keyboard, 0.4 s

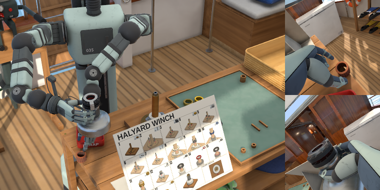R -176 885 1150, 97 7 24, 24 0 -97, 44, tips 12 11 104, 17 67 105, 3 68 105, -11 69 102. L -234 1106 1211, -38 91 -17, -41 0 91, 37, tips 13 -5 105, 13 -73 105, 6 -36 63, -8 -34 55. Base. Camera 1172, 0 59 81, 100 0 0

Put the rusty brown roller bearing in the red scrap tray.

R> x14 L> a4 f4 s14 i1 e3 l2
